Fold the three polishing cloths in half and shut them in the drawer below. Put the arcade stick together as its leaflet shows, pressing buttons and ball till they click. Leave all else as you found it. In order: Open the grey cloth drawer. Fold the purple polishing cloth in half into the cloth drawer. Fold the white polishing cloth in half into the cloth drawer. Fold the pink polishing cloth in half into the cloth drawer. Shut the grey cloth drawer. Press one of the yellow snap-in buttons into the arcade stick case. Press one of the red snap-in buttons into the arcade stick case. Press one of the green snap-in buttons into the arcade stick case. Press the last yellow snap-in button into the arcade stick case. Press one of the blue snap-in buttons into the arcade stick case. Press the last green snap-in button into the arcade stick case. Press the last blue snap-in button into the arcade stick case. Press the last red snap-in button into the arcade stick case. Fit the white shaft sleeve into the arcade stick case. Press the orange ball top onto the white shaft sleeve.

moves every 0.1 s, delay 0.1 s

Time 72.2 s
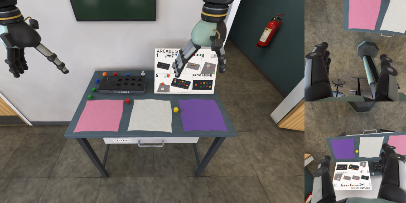C545 R538566349502600500400502499126t500426645i523572647m500572647r477572647e582492288 L407567354500600501600500500126t500576645i523426647m500426647r477426647e396495279 E500545

R493522493504491496500t500510500i500490500m500490500r500490500e501504503
R492527492505489496500t500510500i500490500m500490500r500490500
R491529492506487495500t500508500i500489500m500489500r500489500
R491531492506487495500t500507499i500489499m500489499r500489499
R490531492506487495500t500506499i500489499m500489499r500489499
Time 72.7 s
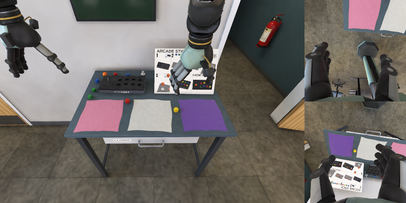C545 R534582346510599511404513476097t500440646i523555647m500555647r477555647e583495290 L407567354500600501600500500126t500576645i523426647m500426647r477426647e396495279 E500545

R490530492506486495500t500506500i500490500m500490500r500490500
R490531491505486495500t500507499i500489500m500489500r500489500
R491531491505487495500t500509499i500489500m500489500r500489500e488506510
R491532491506487495500t500510500i500488500m500488500r500488500e485506510
R491531491506486495500t500510500i500488500m500488500r500488500
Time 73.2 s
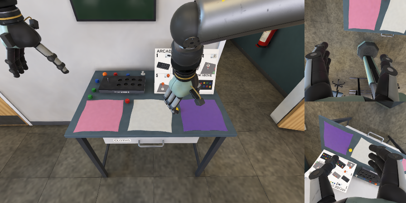C545 R529598342516596523413525457074t500449645i523540646m500540646r477540646e579498294 L407567354500600501600500500126t500576645i523426647m500426647r477426647e397495279 E500545

R491532491506486494500t500510500i500488500m500488500r500488500
R491531492506486494500t500510500i500495500m500495500r500495500
R490531491506487495500t500510500i500495500m500495500r500495500
R491531491506487495500t500511500i500497500m500497500r500497500
R492531492506486495500t500512500i500497500m500497500r500497500e474514512
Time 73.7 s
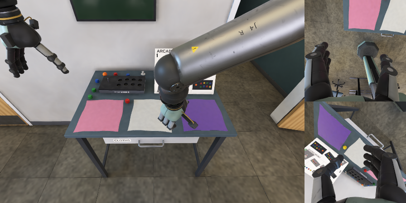C545 R523615339518591538431539440049t500462645i523529647m500529647r477529647e569503301 L407567354500600501600500500126t500576645i523426647m500426647r477426647e397495279 E500545

R492531492505486495500t500503500i500498500m500498500r500498500
R491532491505487495500t500511498i500493499m500493499r500493499
R491531491506487495500t500502500i500499500m500499500r500499500
R491532491506486495500t500504499i500498500m500498500r500498500
R492531492506487495500t500500501i500503501m500503501r500503501
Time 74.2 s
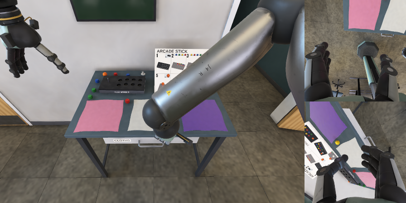C545 R518633335515584551453552429033t500472644i523524646m500524646r477524646e553513308 L407567354500600501600500500126t500576645i523426647m500426647r477426647e397495279 E500545

R492531492506487495500e472532509
R492531492506486495500i500502500m500502500r500502500e481541511
R492531492506486494500e483545510
R492531492506487494500e480543506 L502499499
R492531492506487495500e483545504
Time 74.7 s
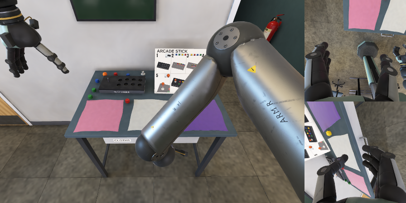C545 R512652331508576564481564426036t500472645i523526647m500526647r477526647e537537314 L407567354500600501600500500126t500576645i523426647m500426647r477426647e397495279 E500545

R491531493506486495500e489545503
R491531496506487495500e497547503
R489532502504492497500e509547503
R487533508502496499500e518544503
R487530511e521539501
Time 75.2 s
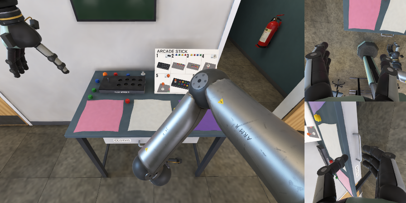C545 R506668331501571571499571429036t500472645i523526647m500526647r477526647e536557315 L407567354500600501600500500126t500576645i523426647m500426647r477426647e397495279 E500545

R489524511e520531500
R492518509e513520499
R495512506e507511499
R497505502e504505499
hold
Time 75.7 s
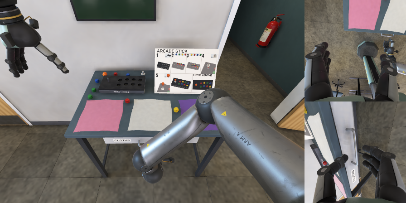C545 R501679336501571571500571429036t500472645i523526647m500526647r477526647e543573314 L407567354500600501600500500126t500576645i523426647m500426647r477426647e397495279 E500545

hold
hold
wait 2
R501498498
hold
hold
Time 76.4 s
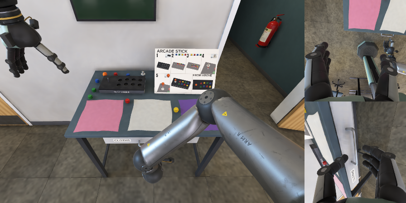C545 R501679336500571571500571429036t500472645i523526647m500526647r477526647e543573314 L407567354500600501600500500126t500576645i523426647m500426647r477426647e397495279 E500545

hold
R501504504t500504500i500497500m500497500r500497500e506504500
R501508508t500504499i500498500m500498500r500498500e512508500
R502511511t500512497i500494499m500494499r500494499e514510499
R501513513t500502500i500498500m500498500r500498500e512509499
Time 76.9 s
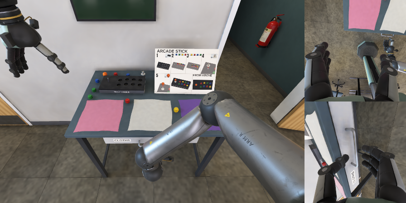C545 R501682339501571571500571429031t500475645i523524646m500524646r477524646e546575314 L407567354500600501600500500126t500576645i523426647m500426647r477426647e397495279 E500545

R501513514t500506498i500497499m500497499r500497499e509507499
R501512512t500497501i500500501m500500501r500500501e508508498
R501510510e506507498
R500508507e503504499
R501504503
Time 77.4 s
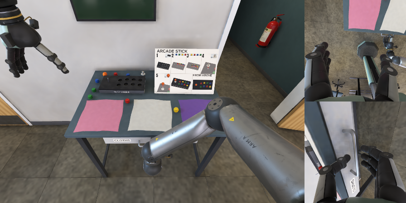C545 R501689346501571571500571429026t500478644i523522647m500522647r477522647e551580313 L407567354500600501600500500126t500576645i523426647m500426647r477426647e397495279 E500545

hold
hold
hold
Rt500503500i500495499m500495499r500495499
Rt500504500i500494499m500494499r500494499
Rt500504500i500494500m500494500r500494500
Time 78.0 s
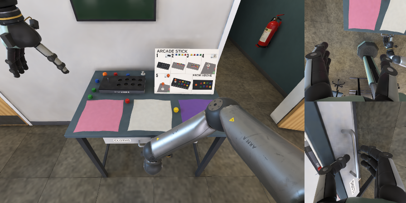C545 R501690346500571571500571429024t500478645i523520647m500520647r477520647e552580313 L407567354500600501600500500126t500576645i523426647m500426647r477426647e397495279 E500545

Rt500504500i500495500m500495500r500495500
Rt500504500i500496500m500496500r500496500
Rt500504500i500495500m500495500r500495500
Rt500504500i500495500m500495500r500495500
Rt500504500i500495500m500495500r500495500
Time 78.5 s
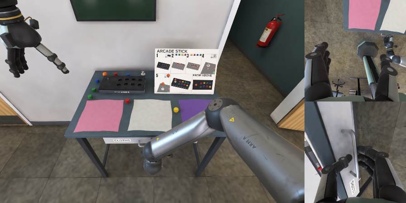C545 R501690346500571571500571429010t500484645i523512647m500512647r477513647e552580313 L407567354500600501600500500126t500576645i523426647m500426647r477426647e397495279 E500545

Rt500504500i500495500m500499500r500500499
Rt500504501i500500499r500501500
Rt500504500i500500499
Rt500504498i500495498m500496498r500496499
Rt500513493i500489496m500490496r500491496
Rt500521488i500484494m500485494r500486494
Rt500523486i500483493m500484493r500486494
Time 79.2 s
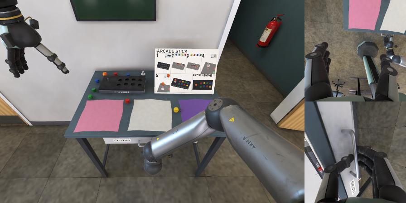C545 R501690346500571571500571429004t500489644i523510647m500511647r477511647e552580313 L407567354500600501600500500126t500576645i523426647m500426647r477426647e397495279 E500545

hold
hold
R500497496500500500500t500520489r500487495
Rt500518490
hold
